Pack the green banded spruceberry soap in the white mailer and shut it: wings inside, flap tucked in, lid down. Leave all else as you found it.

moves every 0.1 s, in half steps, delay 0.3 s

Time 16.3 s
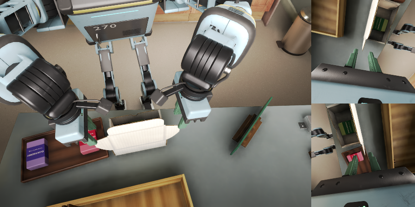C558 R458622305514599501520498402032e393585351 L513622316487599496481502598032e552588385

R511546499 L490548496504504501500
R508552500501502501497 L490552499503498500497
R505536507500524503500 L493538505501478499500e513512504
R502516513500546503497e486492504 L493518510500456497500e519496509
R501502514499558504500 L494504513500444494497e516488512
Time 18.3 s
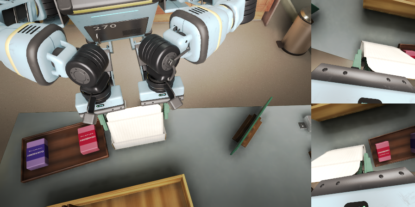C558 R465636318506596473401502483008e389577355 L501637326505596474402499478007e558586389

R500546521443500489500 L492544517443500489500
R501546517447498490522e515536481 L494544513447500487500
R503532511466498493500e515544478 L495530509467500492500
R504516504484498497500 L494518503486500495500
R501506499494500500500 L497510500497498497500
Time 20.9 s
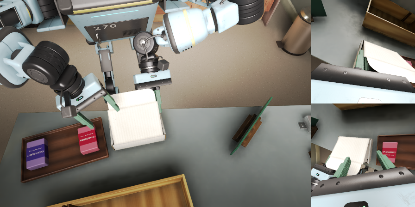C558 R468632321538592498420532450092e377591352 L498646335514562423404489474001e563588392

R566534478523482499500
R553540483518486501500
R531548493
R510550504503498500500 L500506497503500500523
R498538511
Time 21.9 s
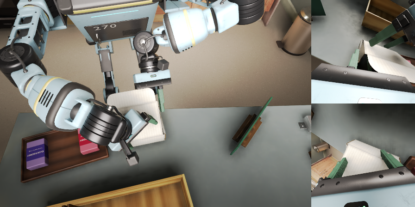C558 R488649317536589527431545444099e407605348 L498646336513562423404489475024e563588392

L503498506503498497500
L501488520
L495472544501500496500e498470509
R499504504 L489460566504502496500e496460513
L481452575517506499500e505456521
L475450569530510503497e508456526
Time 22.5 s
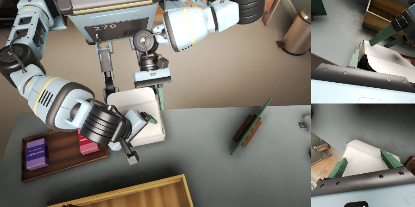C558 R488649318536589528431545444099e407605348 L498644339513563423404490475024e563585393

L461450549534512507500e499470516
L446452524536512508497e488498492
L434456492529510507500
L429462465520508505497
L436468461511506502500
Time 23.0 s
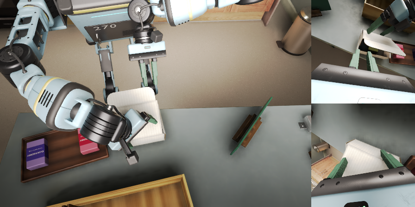C558 R488649318536589528430545444099e407605348 L491631355507577437402493481019e563577396

L452476470509502502497
L471486482
L487494491501502501497
hold
L500500500500500500497
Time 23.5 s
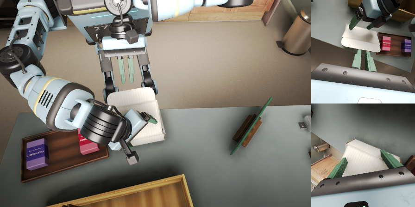C558 R488649318536589528430545444099e407606348 L475623348501586450401493485013e550576389

hold
L500500500500500500497
L500502500
L500516500
L500530497
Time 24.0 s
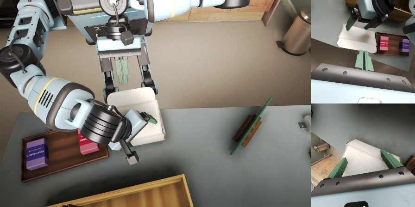C558 R488649318536589528430545444099e407606348 L474622347501587450401493485000e550576389

L500538494497498500500
L500538494e495510493
L499538501497500500500
L496536510496500499500
L499540507494500497500
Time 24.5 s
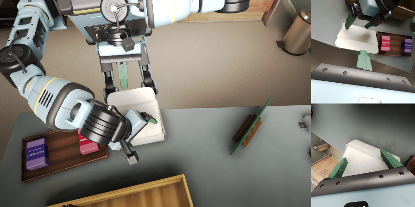C558 R488649318536589528430545444099e407605348 L474629347501586449401492485000e550579388

L500540500493500499500
L501540493493500499500
R499504501 L504542487491500498500
R499506501 L505538480491500498500
R499506501 L505532480491500498500
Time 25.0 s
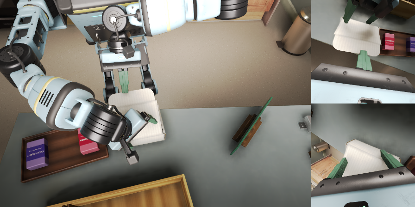C558 R488650318535589528431545444100e407605348 L473638349502584445401492485000e549583386

R499506501 L506522473491500498500e496508496
R499506501 L507512469493500499500
L507502474
L505500486
R501502501
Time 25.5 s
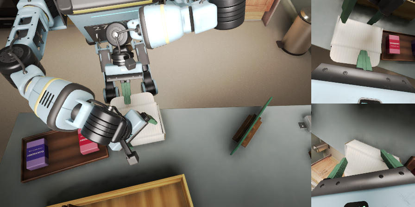C558 R488651318535589528430545444099e407606348 L474646343503579439401493486000e548587384

L499498499
hold
L500500500
R499502501
R499510501
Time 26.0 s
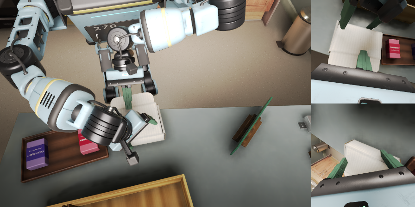C558 R488651318535589528430545444099e407606348 L475646340503579438401493486000e548587384

R500518500
R500522500
R501520501 L500500503
R500516500 L498502514
R499510501 L494504527500502500500
R499508501 L489508542
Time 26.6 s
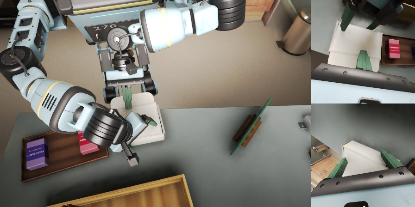C558 R488655318535589528430545444099e407608348 L475647340503579438401493486000e548587384

L488512552500502500500e491496498
L491516543500502500500e491496498
L494520527500502500500
L498528514
L499530504
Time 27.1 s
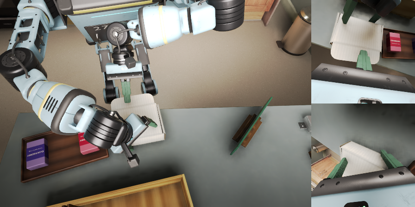C558 R488656318536589528430545444100e407609348 L473649350502578438401493488000e547587383

L500530497
L501530493
L504526487
L503518481
L505512483
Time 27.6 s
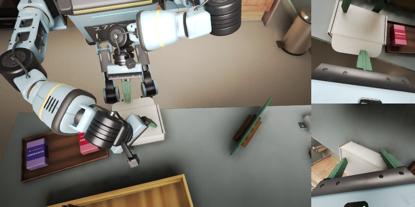C558 R488656318535589528430545444099e407609348 L472656352502578438401493488000e546591382

L504502487
R501498501 L502490489
R501494501 L502480489e503480506
R501490501 L502474489e502476507
R500486500e499486501 L501472490e504484504
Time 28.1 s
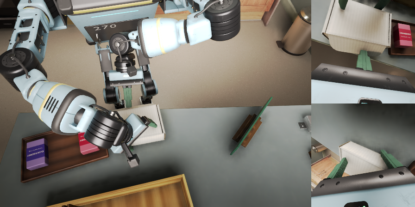C558 R488656318535589528430545444099e407609348 L473659349501579439401493488000e547593382

R500484500 L502468486e507484507
R500484500 L504472487
R500488500 L502474489
R500488500 L502476489
R500490500 L502480489
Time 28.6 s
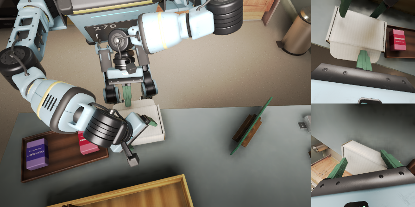C558 R488654318535589528430545444099e407607348 L473652346502579438401493488000e548588383

R500492500 L502486489
R500494500 L501492493
R500496500 L501496496
hold
hold
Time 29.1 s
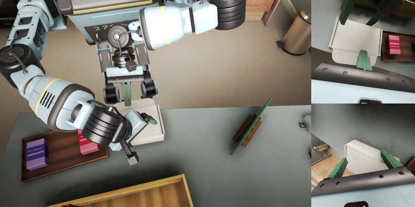C558 R488651318535589528430545445099e407605348 L474647343502579438401493488000e549586384

hold
R500498500 L496502513503500500500
R500496500 L493506529507502501500
R500494500 L488510549514502502500
R500494500 L487514561520502505500e497498500
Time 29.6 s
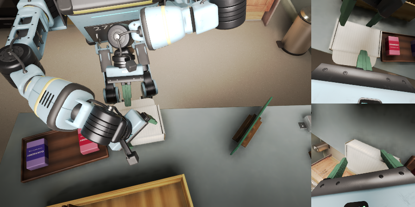C558 R488650318535589528430545445099e407605348 L474647344502579439401493488000e549586384

L489524560523502505500
L490534547523502505500
L493548523521500503500
L497552503517500502500
L498546496513500501500
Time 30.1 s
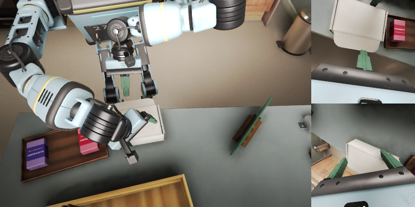C558 R488649318535589528430545445099e407605348 L471652358498589454401492489000e549588384

L500532494510500501500
L501512490
L505496483504500501500
L505488483507500501500e504490504
L502482486511500502500
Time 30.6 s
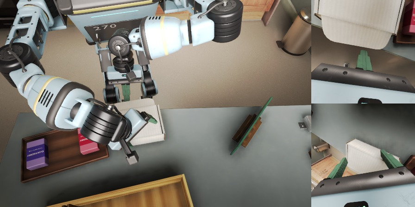C558 R488649318535589528430545445099e407605348 L471662357497593464401492488000e548596382

L501476490516500503500
L501476493520500505500
L501482496516500503500
L500490497510500501500
L501494499
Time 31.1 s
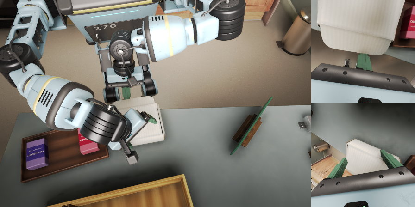C558 R488649318535589528430545444099e407605348 L471657354495597476401491487000e550594383

hold
L501500499
hold
R500502500 L500500500501500501500
R500512500 L499500504513500504500
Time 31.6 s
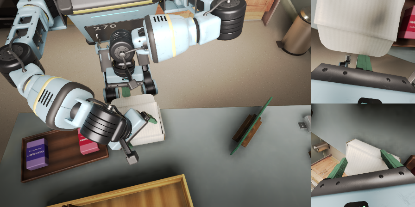C558 R488649318535589528430545444099e407605348 L471655354494598480401491486000e550594383

R501524501 L498500509526500504500
R501526501 L498498509531500504500
R499522501 L497498506530500506500
R499516501 L499500504520500505500
L500502500507500501500
L503506494494500497500
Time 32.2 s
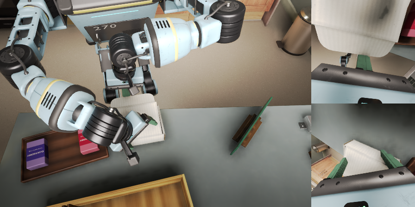C558 R488653318535589528430545444099e407607348 L471655355491600499402491484000e549598381

L502508489484500497500e499488501
L503508484477500495500e502482504
L505506480471500496500
R500502503 L506506478469500496500
R500500503 L506504478469500496500
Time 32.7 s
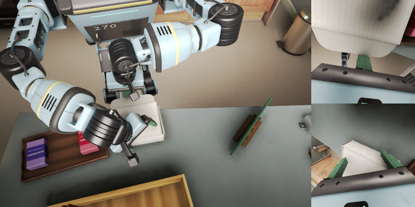C558 R488654318536589528430545444099e407607348 L471656354492600498402491485000e549597382

R499498504 L506494478474500496500
R499494504 L505480477479498497500
R499492504 L505474477481498497500
R499492504 L505474477484500497500
R499492504 L505478477487500499500
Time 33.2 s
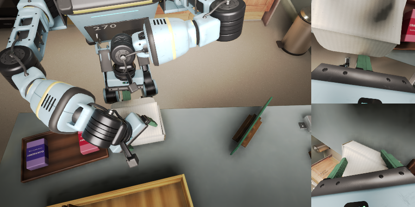C558 R488653318536589528430546445100e407607348 L472657350495596474401492487000e550594383

R500492506 L506482476489500498500
L506490478489500498500
R500502506 L506492478489500498500e502486504
L510486483483500498500
L515476484474498496500
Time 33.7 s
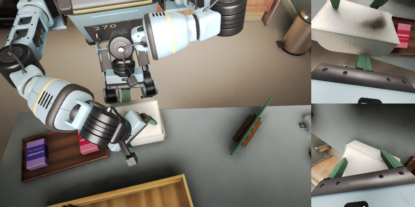C558 R488650318537589528430546445099e407605348 L473651345497593462401492488000e549591383

L512476487471498496500
L507480490471500496500
L504484490477500495500
R496514510 L504488493486498498500
R496514510499494504500 L503492494492498500500
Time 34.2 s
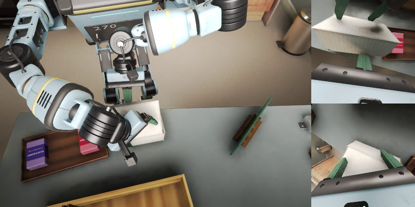C558 R488649317538588528430547447100e407605348 L474648342499584446401493490000e550587385

hold
hold
R496510510 L502504504511494502500
R496508510 L499512516526488504500
R498504509 L499514513533492505500
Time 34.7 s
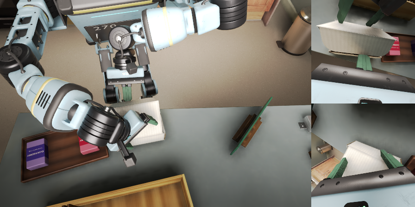C558 R488649317539588528429547447100e406605348 L474647341500579439401493490000e550587385

R499498504 L499512501536498508500e504510498
R500494503 L503512494536498508500
R500494503 L501508493536500508500
L501506493533500508500
L501506493532500510500
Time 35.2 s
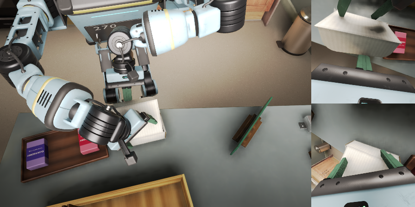C558 R488649318536589528430546446099e407605348 L474650343499592461402492483000e549590384

L502504491529500507500
L502502491523500505500
L500500494514500502500
L500500497507500501500
hold
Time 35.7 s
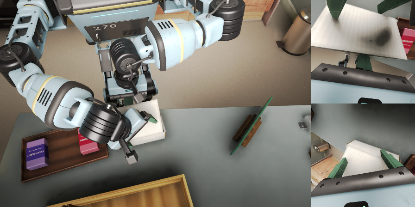C558 R488648318536589528430545445099e407604348 L475651341493599490402491480000e548596381

hold
hold
L500490500
L500480500500498500500
R500502500 L500474500494496500500
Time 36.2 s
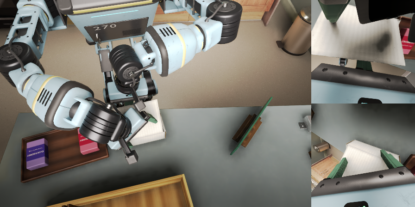C558 R488648318536589528430545445099e407604348 L475651341492600495403491479000e547596381

R500506500 L500474500489498498500e506474508
R499508501 L500480500478500494500e509470511
R500512503 L501488499471500493500e509472511
R500516503 L501496499467500492500
R500520503 L500500497464500492500
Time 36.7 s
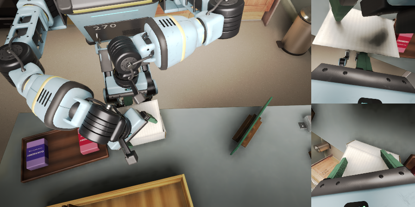C558 R488648318536589528430546445100e407604348 L475646341494599486403491479000e548591383

R500518503 L500512500464500492500
R499518501 L500518503466500490500
R500518503 L499516504469500493500
R500520503 L497514503471500493500
R500520503 L499514504478500494500
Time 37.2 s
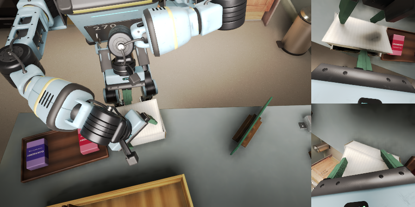C558 R488651318536589528430545445099e407606348 L475647341501589455402492482000e549587384

R499520501 L499512507486500495500e489494498
R499518501 L498506511491500498500
R499516501 L495500517493500499500
R500514503 L494496524
R499514504 L494492530500500500500
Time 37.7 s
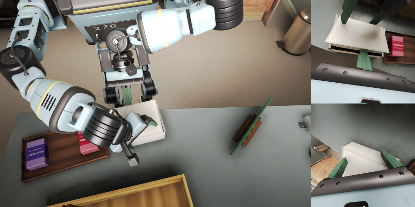C558 R488654318536589528430546444100e407607348 L474650344505579440402493483000e546586383

R497516503 L497482530507500501500
R499518501 L504472528513500504500
R499520501 L515464528516500503500
R500522503 L522460523517500505500e532476524
R499522504 L521466516516500503500
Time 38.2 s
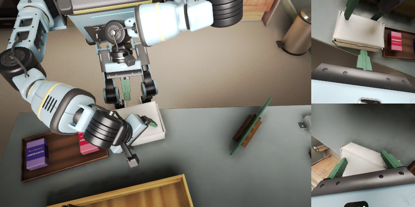C558 R488656318536589528431546444100e407608348 L474646351504581442402493483000e547583385

R499520504 L516476509511500502500
L507488504
R497518503
hold
hold
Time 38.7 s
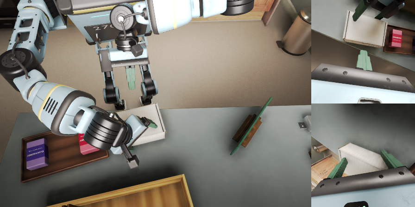C558 R488657318537588528431547445100e406609348 L478638355502587451402492482000e553580389

hold
L501502499
hold
L501502499
hold
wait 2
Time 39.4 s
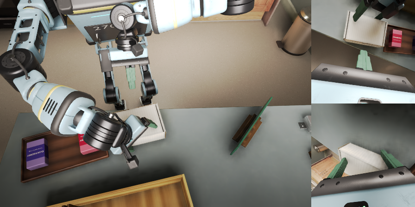C558 R488657318538588528431547445100e406610348 L478639355502587451402492482000e553580389

R499502501 L510494501504500501540
R499486499500500506510 L519486503509500502540
R497454494 L524480506510500504540
R491428489 L527476509510498504540
R472418486 L529476507511498502540
R457420485 L529478507511500502540
R450426484 L524480506511500502540
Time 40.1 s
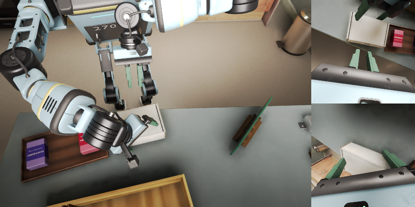C558 R487651317536589529430546445110e407605348 L482636356501590456402492481036e559580392

R451434485 L522484506509500502536
R463454490 L513492504504500501500
R476470494 L504498501
R488486495
hold
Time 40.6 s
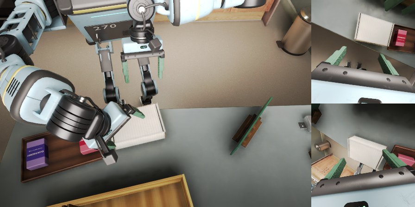C558 R476631313536589528430545445110e400596349 L489630357499593465402491480109e565580396

hold
hold
R500500500
hold
hold
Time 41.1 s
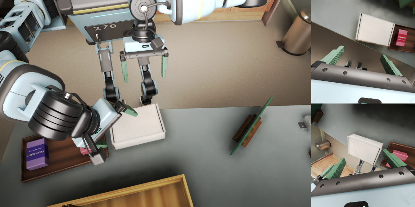C558 R474628313536589528430545445110e400595349 L489630357499594465402491480110e565580396

hold
hold
hold
hold
hold
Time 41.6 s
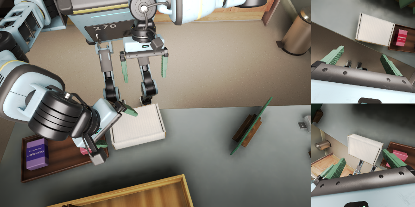C558 R474628313535589528430545445110e400595349 L489630357499594465402491480110e565580396

hold
hold
hold
hold
hold
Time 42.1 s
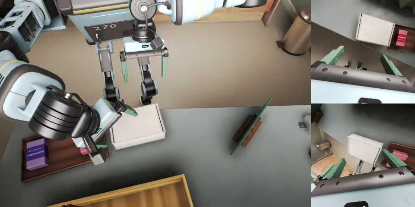C558 R474628313535589528430545445110e400595349 L489630357499594465402491480110e565580396

done
